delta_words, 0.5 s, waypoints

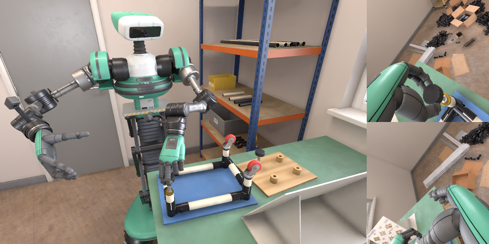R -299 283 436, 99 13 1, -5 46 -89, 96, tips 15 -12 123, 21 106 124, 4 106 125, -13 107 122, -28 104 102. L -63 428 494, 0 100 -1, 20 1 98, 36, tips 20 -21 124, 23 -74 125, 5 -70 125, -10 -43 56, -22 -42 51. Base. Camera 1477, -2 42 91, 100 4 0

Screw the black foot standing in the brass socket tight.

R right 0t500500500i500500500r500500500 L right 4 up 36 away 3 tipnear 2 ccw 3 open 22t497511500i501490500m501489500r500501504l500501503 B500500500
